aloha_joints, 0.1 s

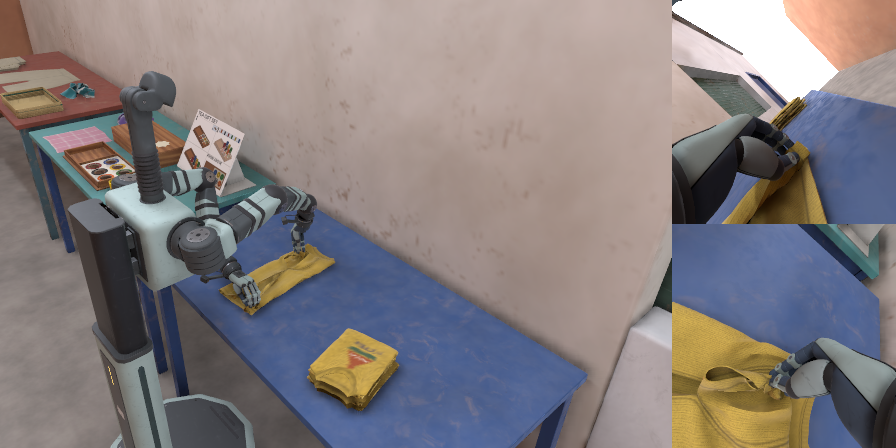R joints 99 -14 25 45 14 -49 -61, 564 16 44, -24 -34 -91, 32 86 -40, 0, tips 13 36 104, 19 43 106, 3 40 106, -11 39 102. L joints 81 15 34 116 -37 9 -113, 263 -107 28, -7 -57 -82, -8 82 -57, 5, tips 15 -34 102, 18 -53 105, 4 -51 104, -11 -53 103. Torso joints 738. Base. Camera -481 -1304 1151, 59 63 -51, 74 -68 2
[1.414, 0.268, 0.594, 2.029, -0.648, 0.158, -1.975, 0.06, 0.015, -0.034, 0.102, 0.018, -0.053, 0.105, 0.004, -0.051, 0.104, -0.011, -0.053, 0.103, 1.720, -0.242, 0.443, 0.781, 0.247, -0.855, -1.063, 0.00, 0.013, 0.036, 0.104, 0.019, 0.043, 0.106, 0.003, 0.040, 0.106, -0.011, 0.039, 0.102, 0.738, 0.000, 0.000, 0.000]

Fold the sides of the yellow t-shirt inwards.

[1.418, 0.263, 0.598, 2.030, -0.645, 0.163, -1.969, 0.49, 0.012, -0.013, 0.104, 0.018, -0.063, 0.105, 0.003, -0.065, 0.105, -0.010, -0.062, 0.102, 1.720, -0.242, 0.443, 0.781, 0.247, -0.854, -1.063, 0.00, 0.020, 0.074, 0.078, 0.014, 0.016, 0.089, 0.005, 0.027, 0.098, -0.011, 0.039, 0.102, 0.738, 0.000, 0.000, 0.000]
